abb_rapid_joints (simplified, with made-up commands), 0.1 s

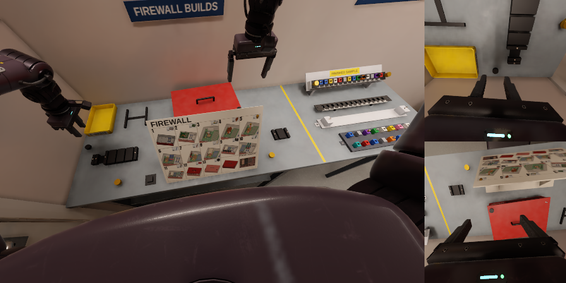R joints 135 27 -132 89 -74 39 142, 535 -200 340, 0 0 -100, 0 100 0, 110. L joints 110 47 -137 68 -69 13 -164, 552 483 153, -1 21 -98, -100 6 2, 39. Torso joints 812. Base. Camera 122 -9 665, 48 -8 -87, -17 -99 0
T_ROB_R: MoveAbsJ [135.2,27.2,-131.9,88.7,-73.8,39.4,142.3], v10, fine, tool0;
T_ROB_R: g_MoveTo 110.0;
T_ROB_L: MoveAbsJ [109.8,46.8,-137.1,67.5,-68.9,13.2,-164.4], v10, fine, tool0;
T_ROB_L: g_MoveTo 39.1;
Set_torso [812.2];
Set_base [0.0,0.0,0.0];

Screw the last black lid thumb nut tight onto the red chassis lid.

T_ROB_L: MoveAbsJ [107.3,45.4,-138.6,64.1,-69.4,6.1,-160.5], v300, fine, tool0;
